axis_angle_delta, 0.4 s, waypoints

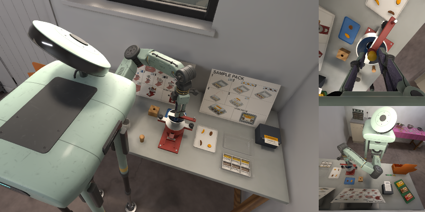R 396 -338 220, 0 0 -100, -86 -51 0, 36. Base. Camera -297 -394 1004, 65 15 -74, 30 -95 7

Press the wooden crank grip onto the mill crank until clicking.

position: 0.0 -0.1 2.3
base: 0.0 0.0 0.0
